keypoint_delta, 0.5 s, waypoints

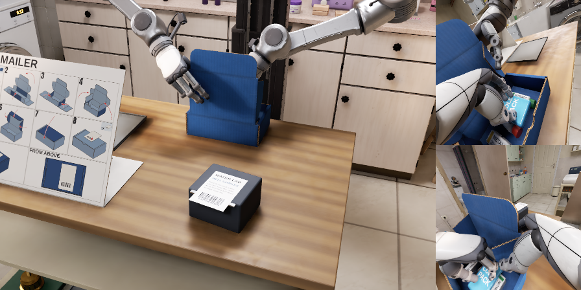R -36 475 1074, 65 76 1, 2 0 -100, 44, tips 13 20 134, 26 80 136, 7 80 136, -11 43 72. L 29 547 1123, -15 99 6, 85 10 52, 29, tips 15 -28 134, 25 -73 135, 7 -73 135, -10 -43 71. Base. Camera 1410, 1 51 86, 100 -1 0

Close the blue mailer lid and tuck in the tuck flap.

R497503501506495488502495502t500502500i500493500m500495500r500500500 L504509499504501505491499496t499507501i500501500m499501500r500500500 B500500500
